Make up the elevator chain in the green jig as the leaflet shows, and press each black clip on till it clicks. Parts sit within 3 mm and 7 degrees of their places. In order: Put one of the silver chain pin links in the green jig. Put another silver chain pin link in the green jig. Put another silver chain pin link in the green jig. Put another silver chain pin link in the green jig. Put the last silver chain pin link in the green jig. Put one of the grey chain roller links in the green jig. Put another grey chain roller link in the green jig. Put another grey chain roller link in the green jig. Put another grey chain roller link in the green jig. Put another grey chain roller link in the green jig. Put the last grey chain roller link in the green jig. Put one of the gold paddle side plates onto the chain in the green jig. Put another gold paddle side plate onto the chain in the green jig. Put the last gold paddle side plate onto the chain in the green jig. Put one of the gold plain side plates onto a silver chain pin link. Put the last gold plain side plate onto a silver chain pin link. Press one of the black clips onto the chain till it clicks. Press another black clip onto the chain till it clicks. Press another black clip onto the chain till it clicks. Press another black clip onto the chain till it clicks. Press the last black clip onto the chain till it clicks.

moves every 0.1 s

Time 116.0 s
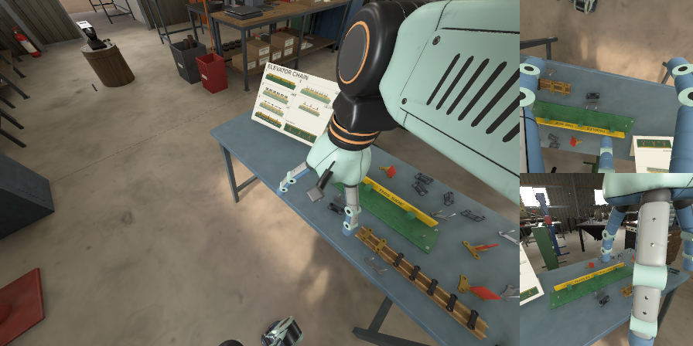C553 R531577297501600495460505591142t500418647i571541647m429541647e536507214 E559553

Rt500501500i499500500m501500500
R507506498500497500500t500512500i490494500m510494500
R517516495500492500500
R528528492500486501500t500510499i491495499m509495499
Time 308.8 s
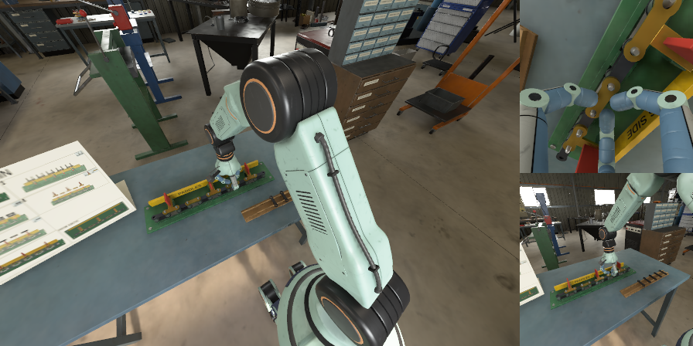C551 R470648355505599490454511588018t500480632i513508632m487508631e508529310 E472552

Rt500495500i511505502m490505502
Ri506503500
Rt500499500m498501500
hold
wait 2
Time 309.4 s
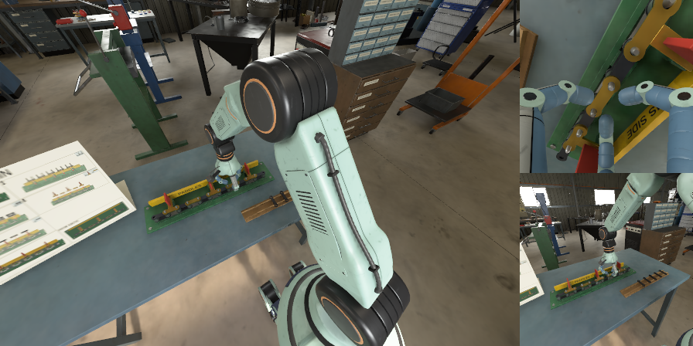C551 R470648355505599490454511588032t500476633i521512632m479512633e508529310 E472552

R506494493
R512487485
R517481479
R519480477
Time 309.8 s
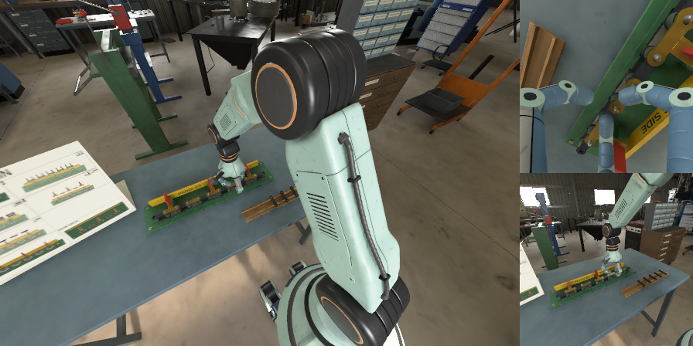C551 R476642348504599490454511588032t500476633i521512632m479512633e512523304 E472552

R516484482
R510490488
R505495494
hold
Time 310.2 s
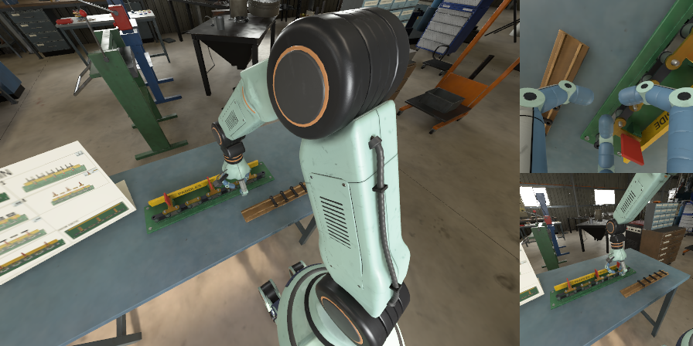C551 R480638344504599490454511588032t500476633i521512632m479512633e517518299 E472552

hold
hold
Rt500498502i502501503m498501502
Rt500486510i513508511m488507510
Rt500466516i531518516m469518516
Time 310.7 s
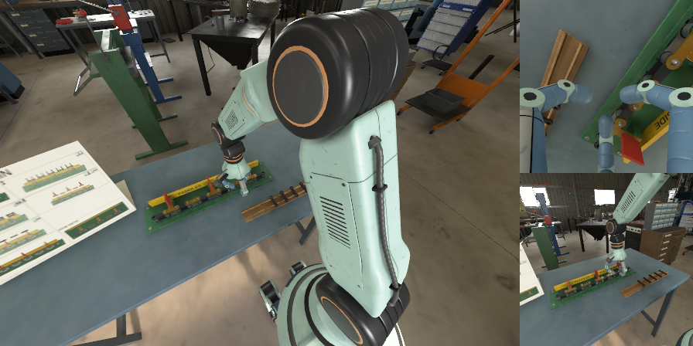C551 R480638344505599490454511588035t500474634i522513634m478512634e517518299 E472552

Rt500453512i540524512m459524512
Rt500458503i536521503m464521503
Ri522513498m478513498
hold
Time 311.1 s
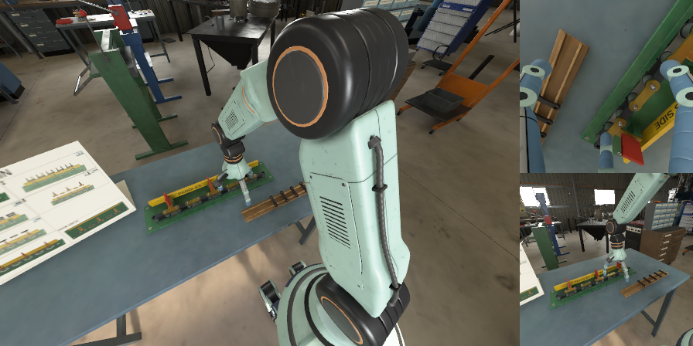C551 R480638344505599490454511588141t500421648i568539648m433539648e517518299 E472552

hold
hold
R508500498500491501500t500512500i490494500m510494500
R517500496500482502500
